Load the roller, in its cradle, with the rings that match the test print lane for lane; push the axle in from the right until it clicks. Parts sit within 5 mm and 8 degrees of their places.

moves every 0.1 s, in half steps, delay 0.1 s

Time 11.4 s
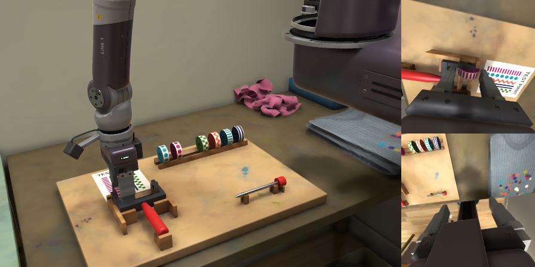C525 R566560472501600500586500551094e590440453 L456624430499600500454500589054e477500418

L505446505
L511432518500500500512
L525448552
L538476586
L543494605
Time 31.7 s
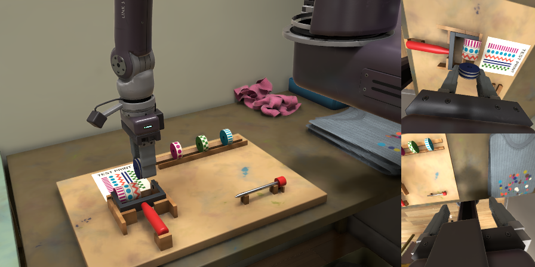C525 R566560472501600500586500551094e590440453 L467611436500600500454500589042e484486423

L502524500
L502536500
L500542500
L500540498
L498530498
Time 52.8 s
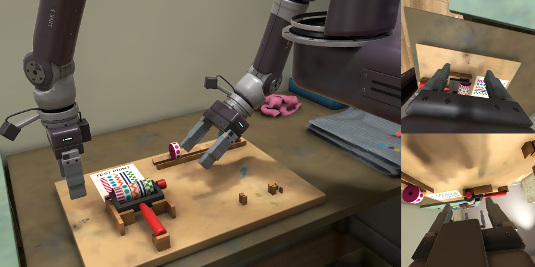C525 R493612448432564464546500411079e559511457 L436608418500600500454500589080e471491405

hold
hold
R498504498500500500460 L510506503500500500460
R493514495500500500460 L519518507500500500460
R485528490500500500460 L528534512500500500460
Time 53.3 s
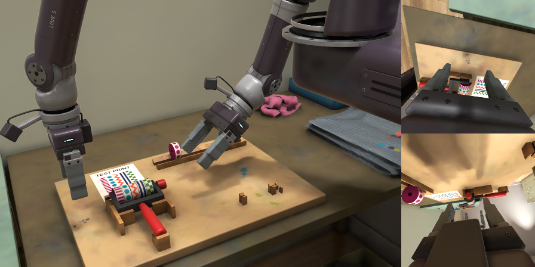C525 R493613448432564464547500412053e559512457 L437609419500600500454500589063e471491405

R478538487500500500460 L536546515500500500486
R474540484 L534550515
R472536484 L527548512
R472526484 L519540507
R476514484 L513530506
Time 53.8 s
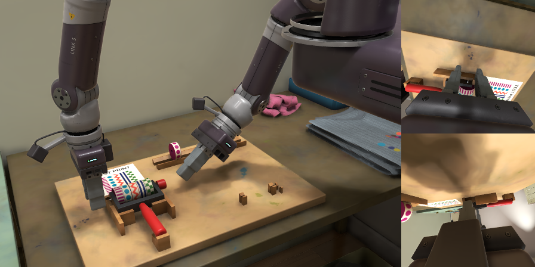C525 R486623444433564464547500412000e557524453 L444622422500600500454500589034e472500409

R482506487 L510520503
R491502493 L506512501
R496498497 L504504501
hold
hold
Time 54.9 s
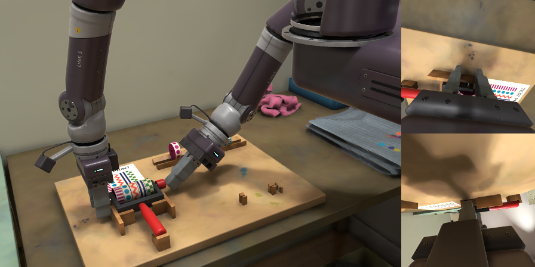C525 R480626441433565464546500411000e556531449 L445627423500600500454500589034e473505410

R476492486
hold
R481490489
hold
hold
R491492495 L495490495
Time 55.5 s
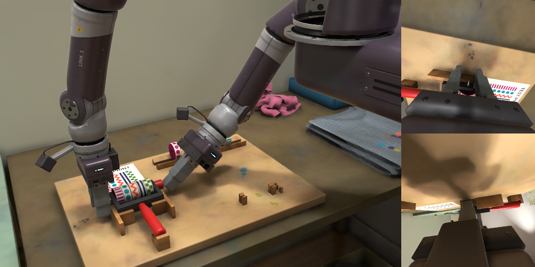C525 R478626440433565465546500411000e555531448 L446627423500600500454500589034e473505410

R500492500 L487476490500500500540
R521494509 L476456486500500500540
R544492519500500502540 L472438484500500500540
R559474527500500502540 L472430484500500500514
R559454527500500502540 L478436485
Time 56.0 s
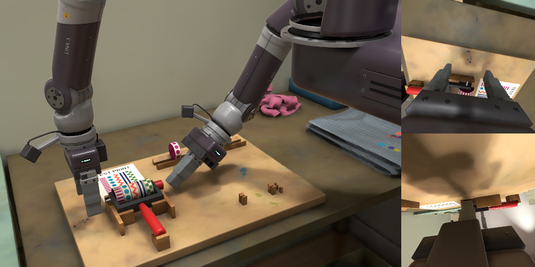C525 R482625442432565465546500411002e556528451 L440618420500600500454500589075e471498408

R549450523500500500540 L483452489500500500500
R536458517500498500538 L489470492
R525470510 L495486495
R517480507
R510488503
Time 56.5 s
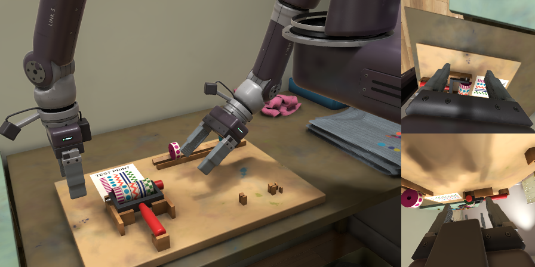C525 R493614448432564464547501412080e560514456 L436608418500600500454500589080e471490405

hold
hold
hold
hold
hold
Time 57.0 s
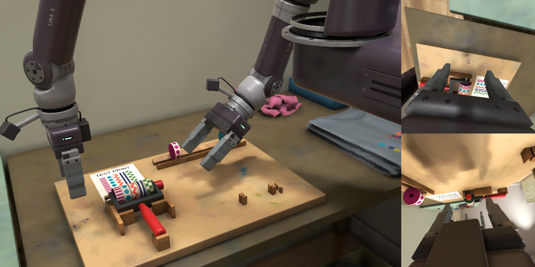C525 R494613448432564464547500412080e560513457 L436608418500600500454500589080e471490405

hold
hold
hold
hold
hold
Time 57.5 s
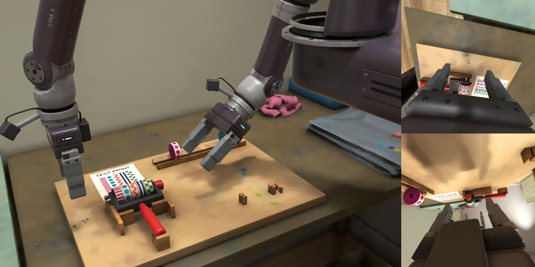C525 R494613448432564464547500412080e560513457 L436608418500600500454500589080e471490405

done
